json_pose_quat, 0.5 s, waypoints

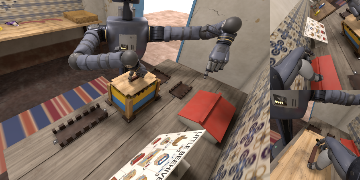R 411 28 193, -20 -16 -97, -63 78 0, 44, tips 15 6 125, 15 86 125, 6 45 63, -10 43 56, -22 42 51. L 519 381 297, 0 0 -100, -82 57 0, 54, tips 15 0 124, 15 -94 126, 6 -43 74, -10 -40 66, -21 -39 60. Base. Camera 1006 -42 635, -73 9 -67, 9 100 4
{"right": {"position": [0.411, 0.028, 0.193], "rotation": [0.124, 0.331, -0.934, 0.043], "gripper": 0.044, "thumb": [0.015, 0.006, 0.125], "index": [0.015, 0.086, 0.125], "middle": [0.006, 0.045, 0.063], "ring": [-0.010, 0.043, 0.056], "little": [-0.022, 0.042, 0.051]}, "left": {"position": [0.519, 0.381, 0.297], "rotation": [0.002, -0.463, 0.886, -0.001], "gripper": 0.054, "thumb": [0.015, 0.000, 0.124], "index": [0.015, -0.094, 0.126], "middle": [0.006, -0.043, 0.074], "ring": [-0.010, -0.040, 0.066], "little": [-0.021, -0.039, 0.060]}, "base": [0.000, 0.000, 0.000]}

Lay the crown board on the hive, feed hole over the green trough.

{"right": {"position": [0.410, 0.030, 0.191], "rotation": [0.138, 0.335, -0.930, 0.051], "gripper": 0.029, "thumb": [0.016, 0.026, 0.124], "index": [0.016, 0.067, 0.125], "little": [-0.021, 0.041, 0.051]}, "left": {"position": [0.519, 0.380, 0.298], "thumb": [0.014, 0.001, 0.124], "little": [-0.021, -0.039, 0.059]}}
